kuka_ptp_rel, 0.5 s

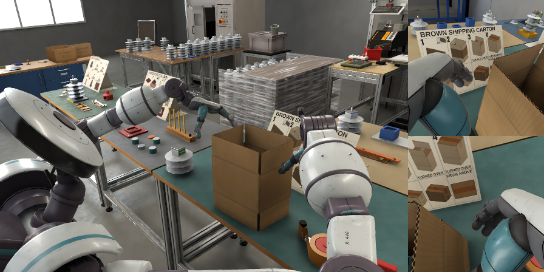R joints 128 49 -76 95 89 -77 87, 831 -159 231, -13 64 -76, 82 -36 -45, 76, tips 21 10 153, 34 106 154, 9 106 154. L joints 118 56 -62 93 104 -65 32, 810 202 276, -19 -59 -79, -96 28 2, 119, tips 22 24 146, 30 -140 147, 6 -141 148. Torso joints 290. Base. Camera 26 -706 796, 57 72 -41, 77 -64 -5

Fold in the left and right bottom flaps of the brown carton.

R: PTP_REL {A1 1.93, A2 1.00, A3 -1.04, A4 6.17, A5 -12.55, A6 1.43, A7 8.65}
R: GRIP(75.9)
L: PTP_REL {A1 -4.85, A2 1.01, A3 7.05, A4 1.41, A5 4.10, A6 7.71, A7 -19.93}
